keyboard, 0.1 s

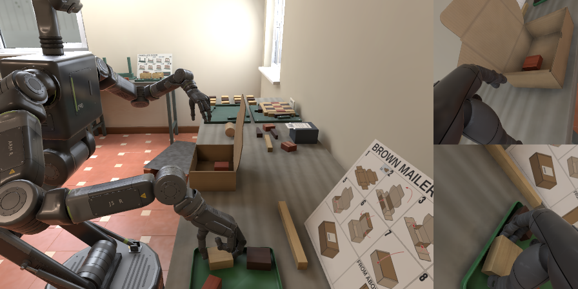R 0 500 509, 2 99 -14, 99 0 13, 53, tips 15 10 124, 24 78 125, 6 79 126, -10 40 66, -21 39 59. L -82 370 1181, 13 98 -17, -60 21 77, 96, tips 15 12 123, 24 -105 125, 6 -106 125, -10 -40 66, -22 -39 60. Base. Camera 1304, -1 39 92, 100 2 0

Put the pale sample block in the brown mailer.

R> d1 x17 thumb 1 7 -2 index 0 -4 -1 middle 0 -4 -1
